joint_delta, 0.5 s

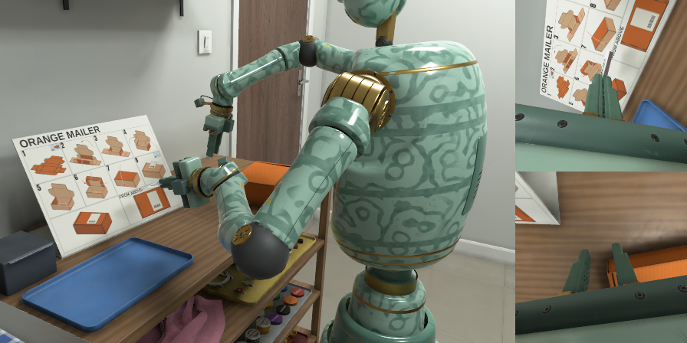R joints 114 21 -122 82 119 -70 69, 594 -131 158, 20 2 -98, 12 -99 0, 30. L joints 23 49 -42 126 -3 -54 -6, 532 198 162, 94 -22 -24, -25 -3 -97, 0. Torso joints 303. Base. Camera -120 1064 535, 40 -86 -30, -90 -43 3

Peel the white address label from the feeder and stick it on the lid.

L514270422480447324458503 B500500500
